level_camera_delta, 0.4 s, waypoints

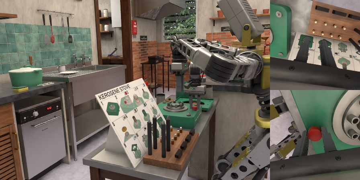R 318 361 1245, 0 100 0, -87 0 49, 29. L 196 212 1032, 0 100 0, -44 0 -90, 24. Base. Camera 1207, -1 20 98, 100 4 0

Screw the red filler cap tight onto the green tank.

R499501500501602500490 L500500500
